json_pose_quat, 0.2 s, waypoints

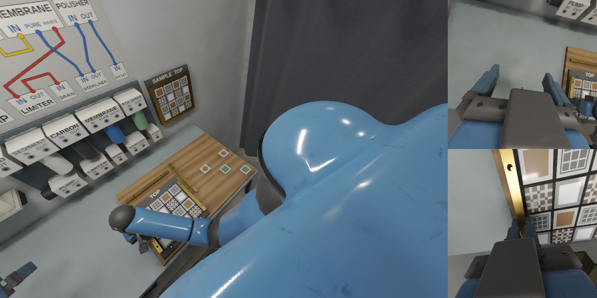R 421 41 62, -1 0 -100, 0 -100 0, 15. L 491 330 269, 60 0 -80, 0 -100 0, 94. Base. Camera 82 -56 820, 43 -46 -77, -73 -68 0
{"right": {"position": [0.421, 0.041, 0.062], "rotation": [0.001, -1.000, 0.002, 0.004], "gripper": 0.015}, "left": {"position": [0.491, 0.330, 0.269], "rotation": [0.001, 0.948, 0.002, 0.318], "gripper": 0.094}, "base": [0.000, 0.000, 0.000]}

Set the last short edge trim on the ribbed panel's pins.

{"right": {"position": [0.420, 0.040, 0.057], "gripper": 0.000}, "base": [0.000, 0.000, 0.001]}
